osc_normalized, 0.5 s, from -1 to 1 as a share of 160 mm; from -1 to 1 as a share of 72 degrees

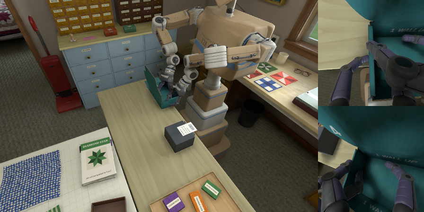R 446 49 52, 52 45 -72, 24 -89 -39, 80, tips 0 -53 146, 0 43 147. L 414 100 25, 47 -6 -88, -2 -100 6, 3, tips 0 10 143, 0 -10 144. Base. Camera 823 787 781, -31 -64 -70, -90 43 0

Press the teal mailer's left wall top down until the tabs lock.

[-0.003, -0.038, -0.038, 0.000, 0.000, 0.000, 0.00, 0.000, 0.038, -0.015, 0.000, 0.000, 0.000, 0.000, 0.000, 0.000, 0.000, 0.000, 0.000, 1.00, 0.000, 0.000, 0.000, 0.000, 0.000, 0.000, 0.000, 0.000, 0.000]
